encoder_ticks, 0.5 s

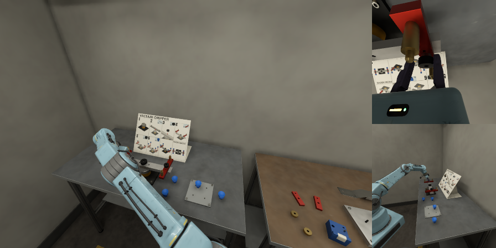R joints -15 71 -31 38 -8 74 32, 812 28 126, 23 -28 -93, 76 64 -1, 42. Torso joints 584. Base. Camera 11 129 747, 68 -54 -50, -62 -79 0
1872,2851,1690,2483,1960,2886,2407,42,584,0,0,2048

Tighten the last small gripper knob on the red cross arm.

1872,2834,1717,2513,1966,2836,2348,44,584,0,0,2048
